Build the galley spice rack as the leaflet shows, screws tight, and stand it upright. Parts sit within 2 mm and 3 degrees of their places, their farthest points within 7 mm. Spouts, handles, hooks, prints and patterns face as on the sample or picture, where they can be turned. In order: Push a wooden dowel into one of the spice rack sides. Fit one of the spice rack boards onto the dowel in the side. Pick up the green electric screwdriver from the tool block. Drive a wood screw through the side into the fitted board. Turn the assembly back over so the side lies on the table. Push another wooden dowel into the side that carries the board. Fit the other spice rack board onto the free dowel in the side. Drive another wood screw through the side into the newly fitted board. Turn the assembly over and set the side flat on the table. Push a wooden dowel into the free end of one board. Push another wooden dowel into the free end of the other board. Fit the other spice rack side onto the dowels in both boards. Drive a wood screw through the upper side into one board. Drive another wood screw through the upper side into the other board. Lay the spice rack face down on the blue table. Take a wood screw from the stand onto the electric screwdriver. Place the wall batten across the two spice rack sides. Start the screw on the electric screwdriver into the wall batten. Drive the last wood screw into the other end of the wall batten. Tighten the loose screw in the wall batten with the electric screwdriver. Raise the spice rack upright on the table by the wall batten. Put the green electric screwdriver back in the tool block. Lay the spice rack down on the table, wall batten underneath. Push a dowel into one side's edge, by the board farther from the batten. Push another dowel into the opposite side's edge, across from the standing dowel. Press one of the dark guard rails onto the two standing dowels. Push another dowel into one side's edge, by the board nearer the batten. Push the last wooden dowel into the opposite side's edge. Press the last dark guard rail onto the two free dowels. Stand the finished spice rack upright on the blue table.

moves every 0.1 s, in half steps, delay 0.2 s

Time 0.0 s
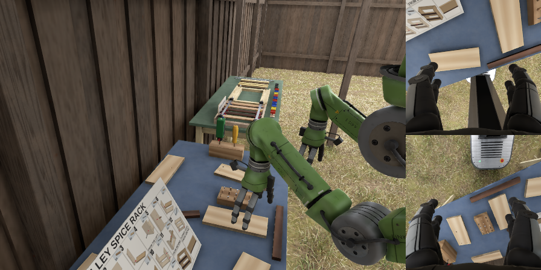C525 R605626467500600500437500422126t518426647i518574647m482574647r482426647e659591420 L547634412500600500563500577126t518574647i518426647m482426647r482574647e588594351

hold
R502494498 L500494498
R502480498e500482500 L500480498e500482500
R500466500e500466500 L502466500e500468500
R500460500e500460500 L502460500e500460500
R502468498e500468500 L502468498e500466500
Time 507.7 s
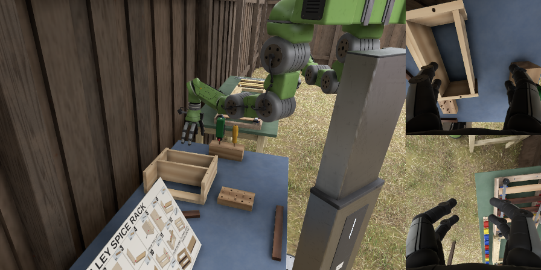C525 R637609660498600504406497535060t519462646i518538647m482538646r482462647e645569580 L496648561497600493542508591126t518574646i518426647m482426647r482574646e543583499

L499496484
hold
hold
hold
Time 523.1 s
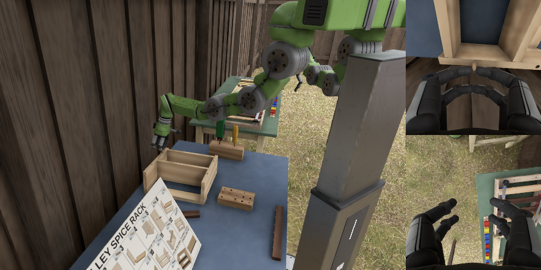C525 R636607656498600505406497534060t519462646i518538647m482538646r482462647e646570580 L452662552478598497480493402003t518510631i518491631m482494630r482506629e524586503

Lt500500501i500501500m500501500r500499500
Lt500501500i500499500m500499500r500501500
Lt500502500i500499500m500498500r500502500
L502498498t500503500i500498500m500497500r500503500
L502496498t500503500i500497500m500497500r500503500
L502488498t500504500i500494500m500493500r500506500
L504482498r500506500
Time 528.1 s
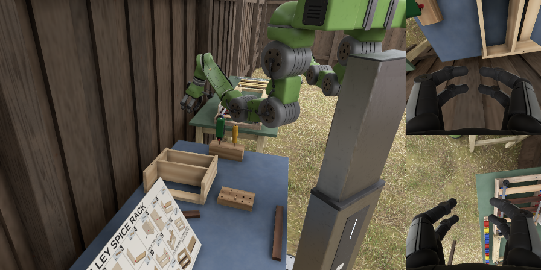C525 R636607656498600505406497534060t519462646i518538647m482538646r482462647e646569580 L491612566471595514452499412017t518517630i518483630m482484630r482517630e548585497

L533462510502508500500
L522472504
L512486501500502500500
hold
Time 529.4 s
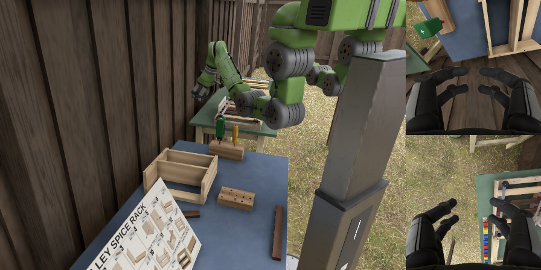C525 R635607655499600505405497532060t519462646i518538647m482538646r482462647e647570579 L504601566472594518448500415017t518517631i518483630m482484630r482517630e555579496

B450465535
B452467534
B458471530
B467477524
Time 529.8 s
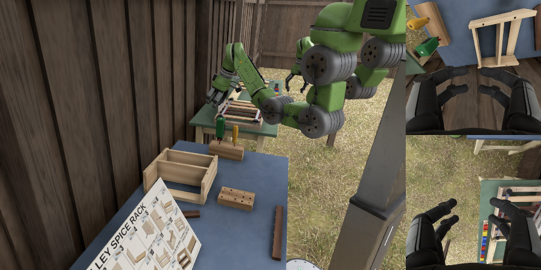C525 R643606645497600506403496523060t519462646i518538647m482538646r482462647e659570572 L521599544469594516456501410017t518517631i518483630m482484630r482517630e574579481

B478484517
B490493508
hold
hold
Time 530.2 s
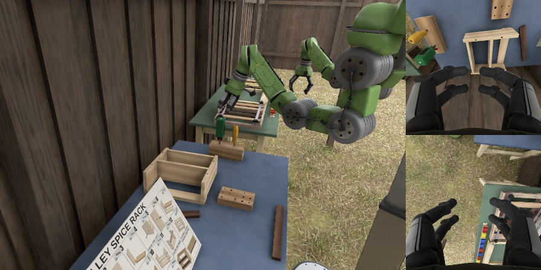C525 R646607641497600505401496516060t519462646i518538647m482538646r482462647e668569569 L531599532468594513462500408017t518517631i518483630m482484630r482517630e590579472

hold
hold
hold
hold
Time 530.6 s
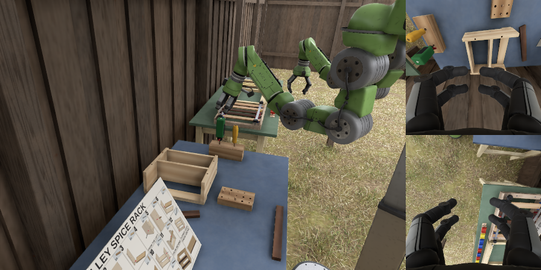C525 R644607642498600505401497516060t519462646i518538647m482538646r482462647e668569569 L529600533469594513462500408017t518517631i518483630m482484630r482517630e591579471

hold
hold
hold
hold
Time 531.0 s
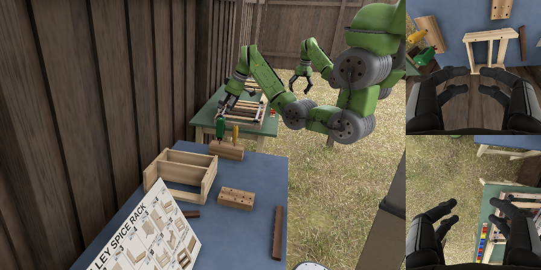C525 R646607642497600505401496517060t519462646i518538647m482538646r482462647e669570568 L531599533469594513462500408017t518517631i518483630m482484630r482517630e591579471

L499516488500498498500
L500534480498498496500
L500556472496498496500
L497568466496496494500
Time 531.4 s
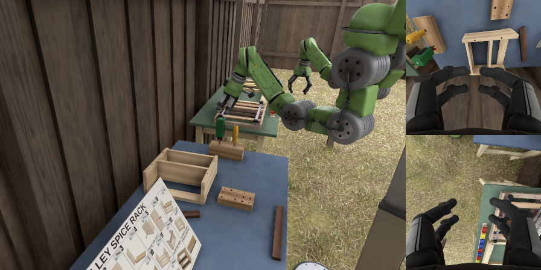C525 R645607642497600505401497516060t519462646i518538647m482538646r482462647e668569568 L530602532470594513462500407018t518517631i518483630m482484630r482517630e591580471

L497588458495494492500
L494598452495494492500
L494608450493494490500
L494610446493494490500
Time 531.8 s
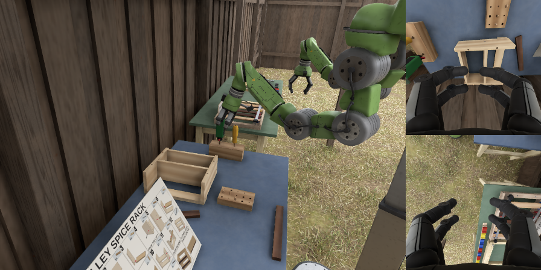C525 R645607642497600505401496516060t519462646i518538647m482538646r482462647e668570568 L529618524474596508465499406018t518517631i518483630m482484630r482517630e593586466

L494612446493494490500
L496612446493494492500
L498608448495494492500
L498604448498494494500
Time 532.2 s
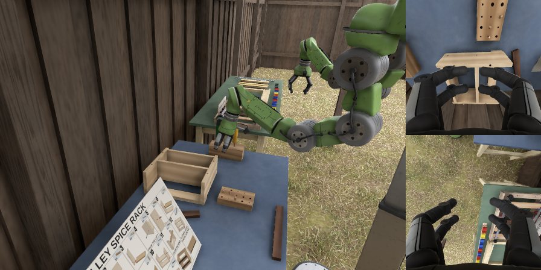C525 R645607642497600505401497516060t519462646i518538647m482538646r482462647e668570568 L528642514481598502469496405018t518517631i518483630m482484630r482517630e595594460

L498594450
L498582454504498502500
L499568462508500505500
L500556472509502507500
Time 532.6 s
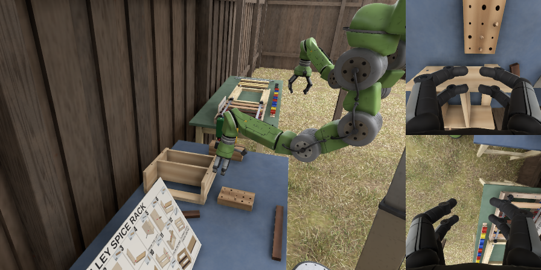C525 R645607642497600505401497516060t519462646i518538647m482538646r482462647e668570568 L528661504484599500472495404018t518517631i518483630m482484630r482517630e597601455

L499542484506502506500
L499530492504502504500
L500516498
hold
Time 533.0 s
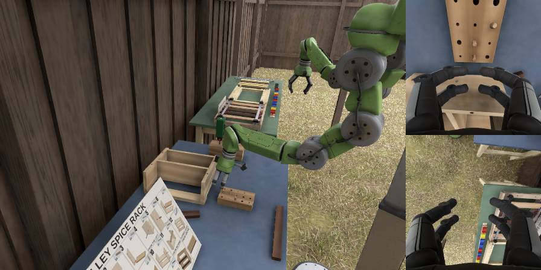C525 R645607641497600505401497516060t519462646i518538647m482538646r482462647e668570568 L527675499481598505472500404018t518517631i518483630m482484630r482517630e601605450

hold
hold
L504510496
L506522496
L504528498
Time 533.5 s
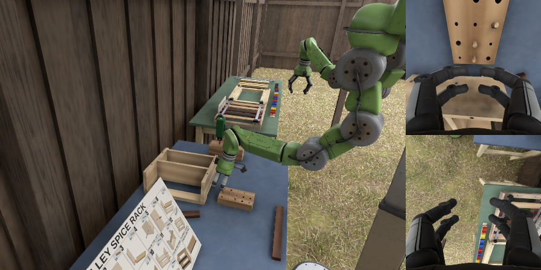C525 R645607642497600505401497516060t519462646i518538647m482538646r482462647e668569568 L527676499480598506471500404018t518517631i518483630m482484630r482517630e602605450

L502524498
L502520498
L502516498
hold
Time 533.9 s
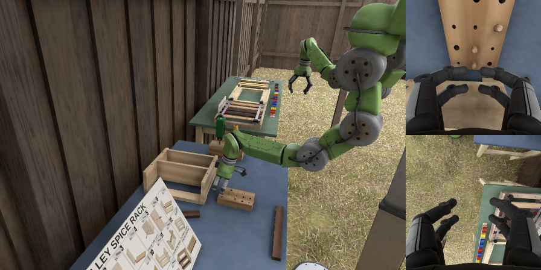C525 R645607642497600505401497516060t519462646i518538647m482538646r482462647e668570568 L528681499480598506471500404018t518517631i518483630m482484630r482517630e602606450

hold
L500498498
hold
hold
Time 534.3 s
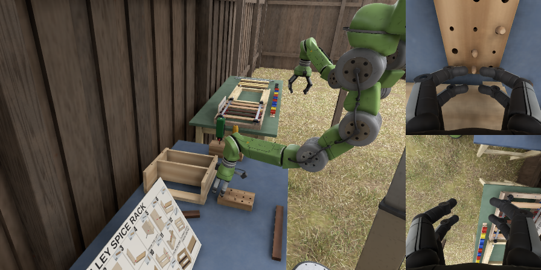C525 R645607642497600505401497516060t519462646i518538647m482538646r482462647e668570568 L528683499480598506471500404018t518517631i518483630m482484630r482517630e602607450

hold
L500500498
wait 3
Lt500494500i500505500m500505500r500496500
hold
Lm500505500r500495500
Lt500497500i500505500m500505500r500495500
Lt500497500i500505500m500505500r500496500
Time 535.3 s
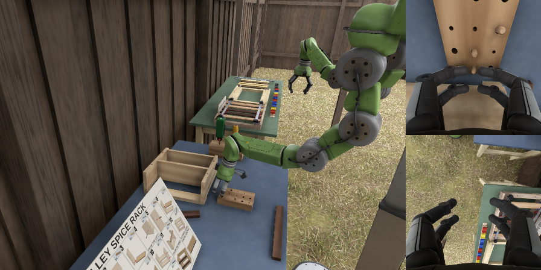C525 R645607642497600505401497516060t519462646i518538647m482538646r482462647e668570568 L528684499480598506471500404013t518514631i518485630m482485631r482516630e601607450

Li500505500m500505500r500495500
Lt500502500i500499500m500505500r500495500
L500500498m500504500
Lt500499499i500502499m500501500r500500499
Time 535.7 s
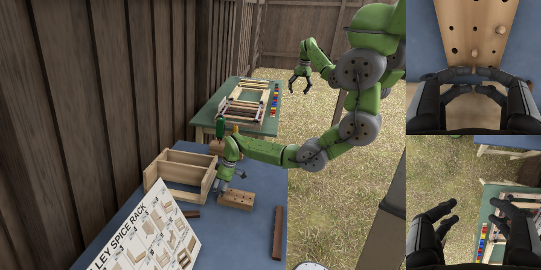C525 R645607642497600505401497516060t519462646i518538647m482538646r482462647e668570568 L528683499480598506471500404004t518510631i518490631m482491631r482510630e601607450

Lt500496498i500506497m500503497r500497497
Lt500494497i500508496m500506495r500495496
Lm500505496
Lr500495498
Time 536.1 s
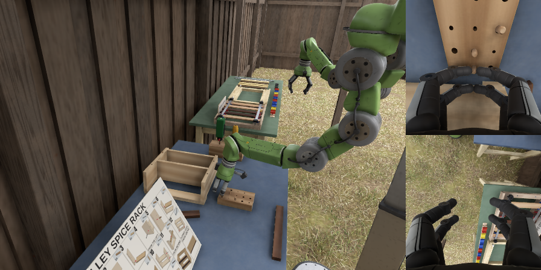C525 R645607642497600505401497516060t519462646i518538647m482538646r482462647e668570568 L527684499480598506471500404006t518511631i518490631m482494631r482508630e601607450

L500494498500500502500
L500490498
L502488500
L502486498
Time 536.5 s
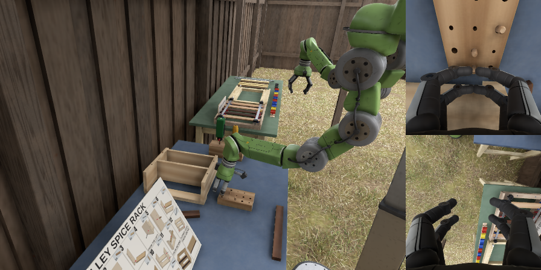C525 R645607642497600505401497516060t519462646i518538647m482538646r482462647e668570568 L527684499480598506471500404003t518510630i518491630m482495629r482507629e602607450

L500484498
L500482498
L500482498
L502484498
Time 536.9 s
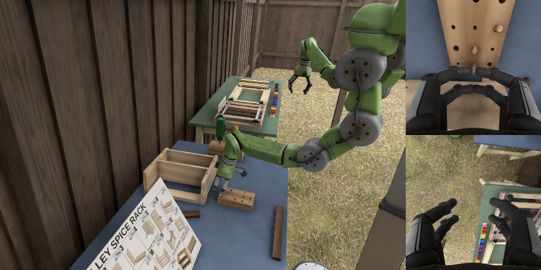C525 R645607642497600505401497516060t519462646i518538647m482538646r482462647e668570568 L527681499479598506471500404003t518510630i518491630m482495629r482507629e602606450

L500490498
hold
hold
L502482498
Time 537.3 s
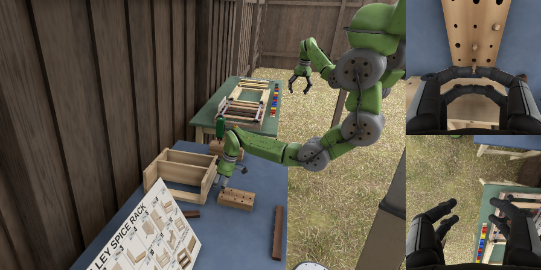C525 R645607642497600505401497516060t519462646i518538647m482538646r482462647e668569568 L527678499479598506471500404003t518510630i518491630m482495629r482507629e602606450

L502464504498502498500
L510452521492506495500
L511446545487510493500t500497498i500506497m500504498r500496498
L503442570490518495500e460480551
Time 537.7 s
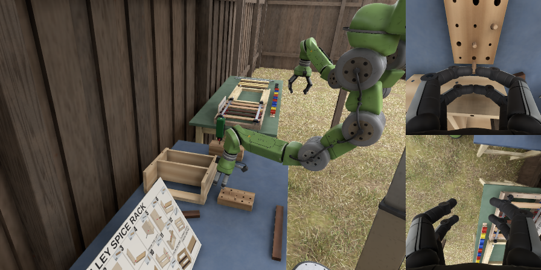C525 R645607642497600505401497516060t519462646i518538647m482538646r482462647e668569568 L528674499480598505471499404003t518510630i518491630m482495629r482507629e602605450

L488438585494524496500e452476560
L477438592498528498500e449470564
Re498496502 L469442593502528500500e447466566
L464454585502526502500
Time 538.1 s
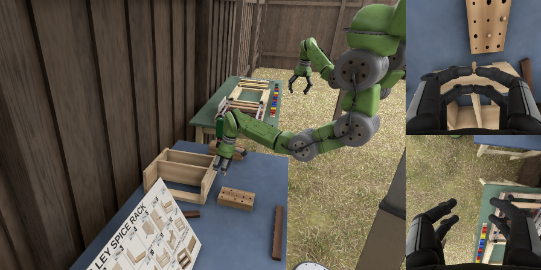C525 R645607641497600505401497516060t519462646i518538647m482538646r482462647e668570569 L529664510483599501461494408003t518510630i518491630m482495629r482507629e595601459

L464468575502524502500
L469488563504524502500
R502498496 L474506548504522502500
L484520525502516502500
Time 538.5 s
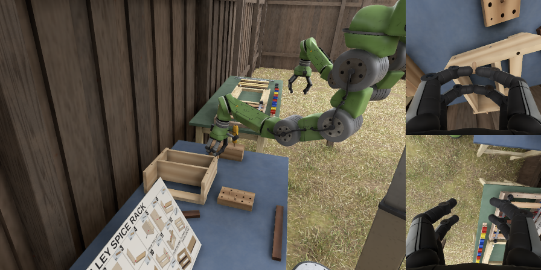C525 R645607642497600505401497516060t519462646i518538647m482538646r482462647e668569568 L521653531483599504443493418003t518510630i518491630m482495629r482507629e585594472

L494524506502508502500
L500518496
hold
hold
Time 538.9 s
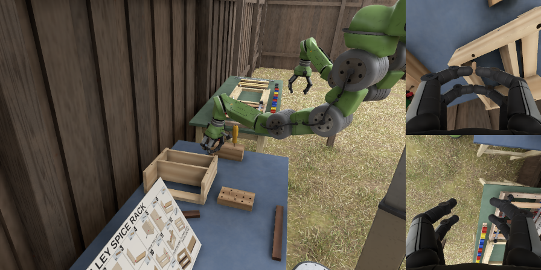C525 R645607642497600505401497516060t519462646i518538647m482538646r482462647e669569568 L517656539483598507433494426003t518510630i518491630m482495629r482507629e581592477

L502498498
hold
L502504498
L504510496
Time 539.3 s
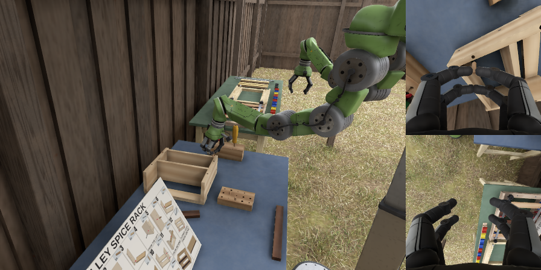C525 R645607642497600505401497516060t519462646i518538647m482538646r482462647e669569568 L517657538483598508433494426003t518510630i518491630m482495629r482507629e581592477

L504512494
L504512496
L504510496
L504508498
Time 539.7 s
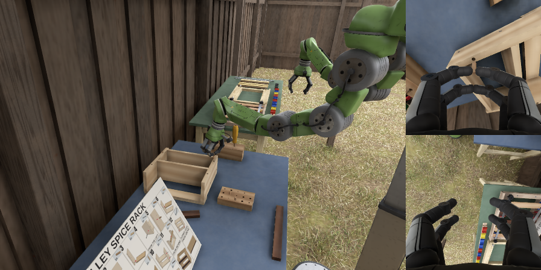C525 R645607642497600505401497516060t519462646i518538647m482538646r482462647e669569568 L518659538483598508433494426003t518510630i518491630m482495629r482507629e581593477

L502504498
hold
hold
L500500496
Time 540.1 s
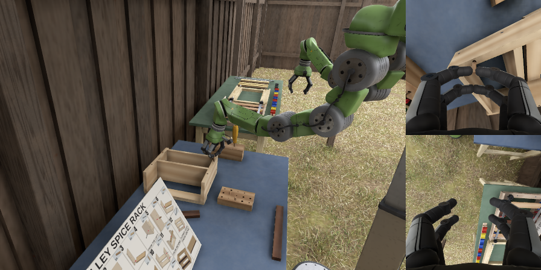C525 R645607642497600505401497516060t519462646i518538647m482538646r482462647e669569568 L518661538483598508433494426003t518510630i518491630m482495629r482507629e581593476

L502502494
L502504494
L500506496
L500508498
L500506498
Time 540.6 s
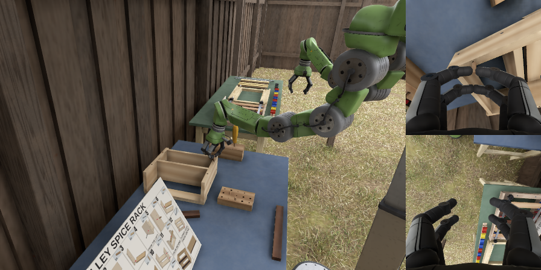C525 R645607642497600505401497516060t519462646i518538647m482538646r482462647e669569568 L518661538483598508433494426003t518510630i518491630m482495629r482507629e582594476

hold
hold
L500504496
L500506496
hold
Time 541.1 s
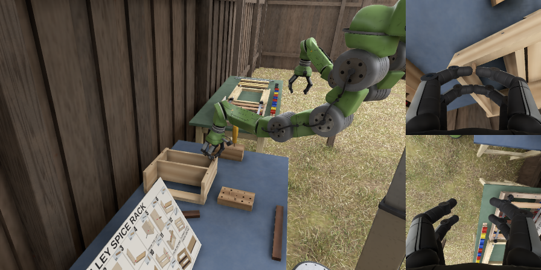C525 R645607642497600505401497516060t519462646i518538647m482538646r482462647e669569568 L518662538483598508433494426003t518510630i518491630m482495629r482507629e581594476

hold
hold
Lt500498500i500503499m500502499r500498499
Lt500500501i500501500m500501500r500499500
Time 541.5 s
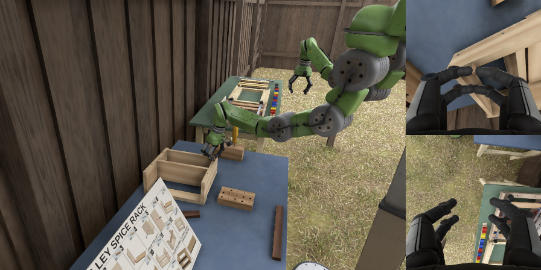C525 R645607642497600505401497516060t519462646i518538647m482538646r482462647e669569568 L518663538483598508433494426003t518510630i518491630m482495629r482507629e581594476

L500500498t500501500i500499500m500499500r500501500
Lt500502500i500498500m500498500r500502500
Lt500503500i500498500m500498500r500503500
L500496496t500503500i500497500m500497500r500503500
L502486496500502500500t500504500i500495500m500493500r500506500
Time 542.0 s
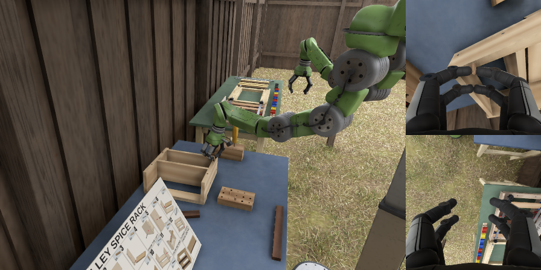C525 R645607642497600505401497516060t519462646i518538647m482538646r482462647e669569568 L518663538483598507433494426007t518512630i518489630m482493630r482508630e581594476

L502478498t500502500i500496500m500493500
L502474498r500504500
L502476498r500502501
L502484498m500498501
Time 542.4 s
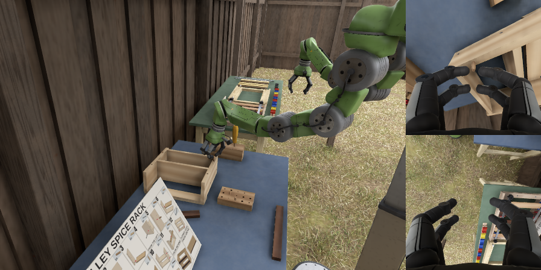C525 R645607642497600505401497516060t519462646i518538647m482538646r482462647e669569568 L518661538483598508433494426014t518515630i518485630m482488630r482513630e582594476

L502492498500502500500
hold
L500500498500500500500
hold
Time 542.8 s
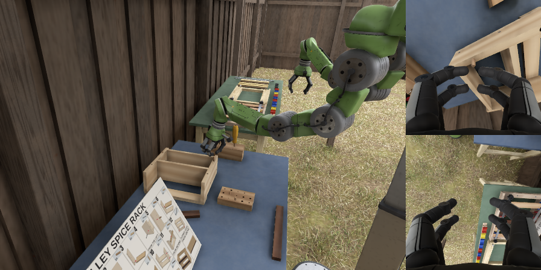C525 R645607642497600505401497516060t519462646i518538647m482538646r482462647e669569568 L518658538483598508432494427015t518515630i518484630m482485631r482515630e582593476

hold
Lt500497500i500503500m500503500r500497500
L502498496t500495500i500505500m500505500r500495500
Lm500505500
L502500496t500496500i500505500m500505500r500495500
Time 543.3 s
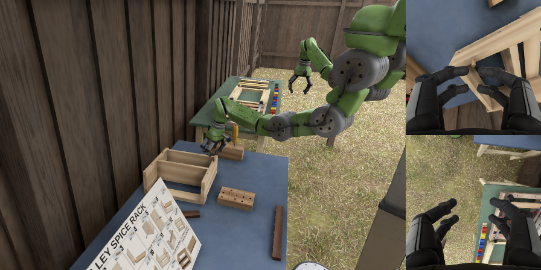C525 R645607642497600505401497516060t519462646i518538647m482538646r482462647e669569568 L518658538483598507432494427013t518514630i518485630m482486631r482514631e582593476

L502502498t500497500i500505500m500505500r500495500
L500506498t500497500i500505500m500505500r500495500
L500510498t500496500i500505500m500505500r500495500
L500518496t500496500i500504500
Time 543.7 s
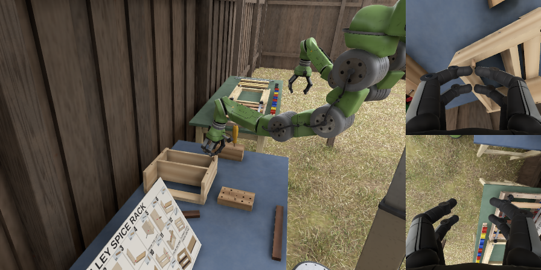C525 R645607642497600505401497516060t519462646i518538647m482538646r482462647e669569568 L518658538483598507432494427002t518509630i518491631m482492631r482508631e582593476

L502528494t501500500i500501500m500502499r500498499
L502532494t500499499i500504498m500505497r500495497
L501538492t500490493i500517489m500518487r500483488
L501540492t500482487i500527478m500528475r500472476
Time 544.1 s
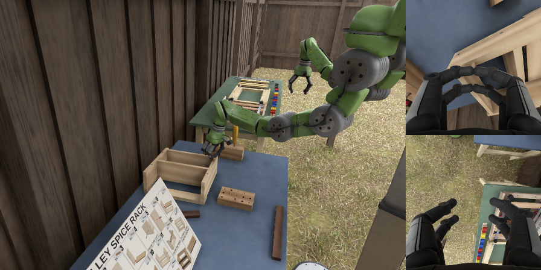C525 R645607642497600505401497516060t519462646i518538647m482538646r482462647e669569568 L518662538483598508432494427000t518507630i518494630m482493632r482506631e582594476

L501542492t500478483i500531471m500533467r500467468
L501538492
L501536492t500480485i500531474m500532468
L501540492t500480486
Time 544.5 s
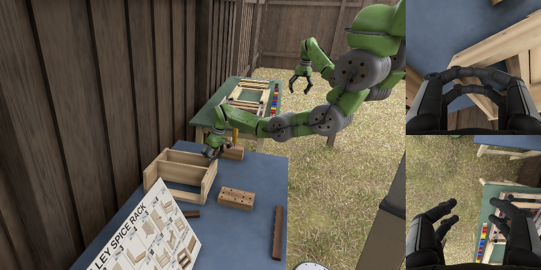C525 R646607641497600505401496516060t519462646i518538647m482538646r482462647e668569568 L518665537483598508432494427000t518505627i518495627m482495630r482505630e581594477

L501542492
Li500531475
hold
hold
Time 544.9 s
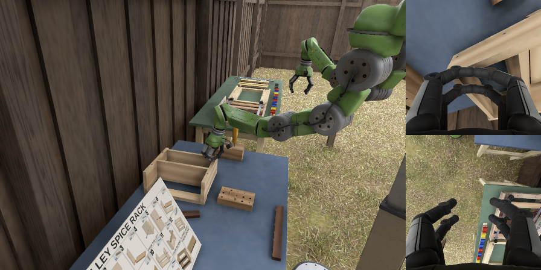C525 R646607641497600505401496516060t519462646i518538647m482538646r482462647e668569569 L518666537483598508432494427000t518505627i518495627m482495630r482505630e580594477

L501504492t500483489i500527479m500529473r500472474
L503470492t500498498i500509494m500510489r500490490
L505446486502498502500t500517503i500484501m500485499r500515499
L512434477504498504500t500525504i500474503m500475501r500525501
L523440462504498504500t500522504i500475504
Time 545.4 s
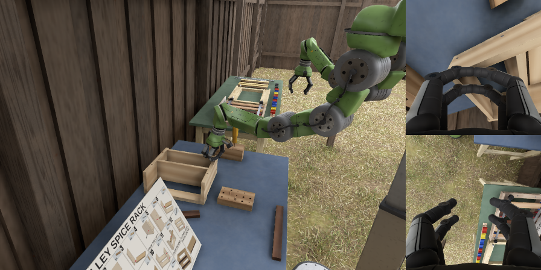C525 R646607641497600505401496516060t519462646i518538647m482538646r482462647e668570569 L519665537484598507432494427000t518505628i518496628m482495630r482505630e581594476

L525444460i500484502
L521452464502498502500
L514462471m500498500
L508474477500498500500
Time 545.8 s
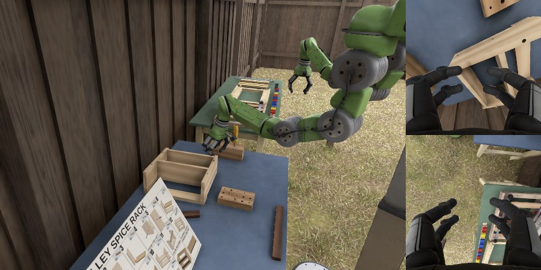C525 R645607642497600505401497516060t519462646i518538647m482538646r482462647e669569568 L521653532482598509434494425039t518528632i518474631m482474631r482526630e587595470

L505480484t500499499
L503488490
hold
hold
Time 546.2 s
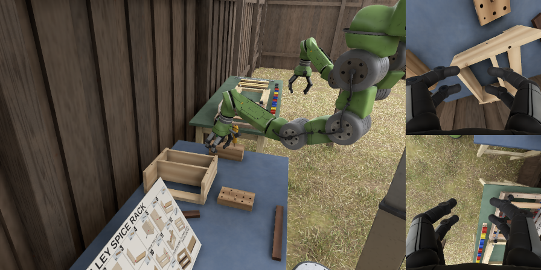C525 R645607642497600505401497516060t519462646i518538647m482538646r482462647e668569569 L524645526480598510434494425044t518530632i518470631m482470631r482529631e590595466

L502498496
B500501499
B501506491
B503516477
